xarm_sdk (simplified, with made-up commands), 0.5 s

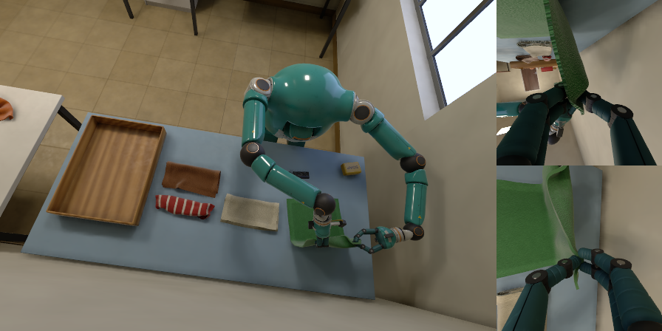R 648 89 214, 38 29 -88, 91 7 41, 0, tips 0 -6 143, 12 6 145, -12 6 145. L 632 268 172, 31 -93 -19, 95 28 14, 0, tips 0 6 143, 12 -7 145, -12 -7 145. Base. Camera 757 -272 1117, -38 4 -92, -13 99 10
right.set_servo_cartesian([647.9, 88.6, 213.9, 154.7, -13.6, 101.0])
right.set_gripper_position(0)
right.move_thumb(0.0, -5.8, 143.4)
right.move_index(11.5, 6.4, 145.3)
right.move_middle(-11.5, 6.4, 145.0)
left.set_servo_cartesian([631.5, 268.2, 171.6, 143.3, 76.2, 70.7])
left.set_gripper_position(0)
left.move_thumb(0.0, 5.7, 143.2)
left.move_index(11.5, -6.6, 144.8)
left.move_middle(-11.5, -7.0, 145.0)
base.move(0.0, 0.0, 0.0)

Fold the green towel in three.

right.set_servo_cartesian([675.4, 94.5, 171.1, 154.3, -13.3, 102.0])
right.move_thumb(0.0, 5.8, 137.3)
right.move_index(11.5, -3.3, 140.9)
right.move_middle(-11.5, -3.0, 140.5)
left.set_servo_cartesian([658.1, 274.0, 136.9, 129.8, 68.0, 57.0])
left.move_thumb(0.0, -9.4, 135.2)
left.move_index(11.5, 5.9, 138.9)
left.move_middle(-11.5, 6.0, 138.9)
base.move(0.0, -0.3, 0.0)
